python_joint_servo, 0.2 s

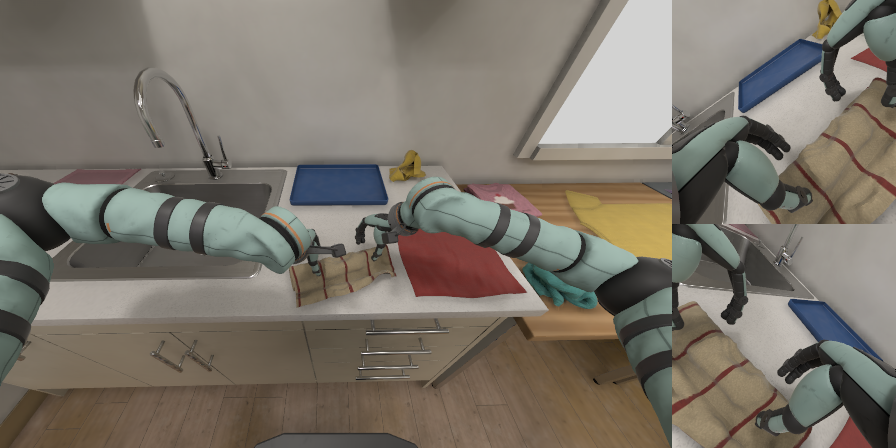R joints 68 54 -52 112 87 -78 69, 499 -73 967, -13 18 -98, 88 47 -3, 45, tips 13 10 105, 18 68 105, 3 69 105. L joints 95 51 -83 124 80 -92 140, 461 42 968, 0 -22 -98, -99 -12 3, 46, tips 12 -10 105, 18 -69 105, 4 -68 105. Torso joints 234. Base. Head 0 35. Camera 153 0 1365, 73 0 -68, 0 -100 0
right.servo_j([1.186, 0.937, -0.909, 1.960, 1.516, -1.354, 1.202])
right.gripper.move(0.045)
right.move_thumb(0.013, 0.010, 0.105)
right.move_index(0.018, 0.068, 0.105)
right.move_middle(0.003, 0.069, 0.105)
left.servo_j([1.660, 0.886, -1.454, 2.169, 1.388, -1.601, 2.449])
left.gripper.move(0.046)
left.move_thumb(0.012, -0.010, 0.105)
left.move_index(0.018, -0.069, 0.105)
left.move_middle(0.004, -0.068, 0.105)
torso.move(0.234)
base.move(0.000, 0.000, 0.000)
head.move(0.000, 0.611)

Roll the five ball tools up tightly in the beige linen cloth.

right.servo_j([1.197, 0.957, -0.911, 1.957, 1.538, -1.372, 1.208])
right.gripper.move(0.052)
right.move_thumb(0.013, 0.008, 0.105)
right.move_index(0.018, 0.070, 0.105)
right.move_middle(0.003, 0.071, 0.105)
left.servo_j([1.673, 0.907, -1.459, 2.187, 1.421, -1.620, 2.469])
left.gripper.move(0.052)
left.move_thumb(0.013, -0.008, 0.105)
left.move_index(0.018, -0.071, 0.105)
left.move_middle(0.004, -0.070, 0.105)
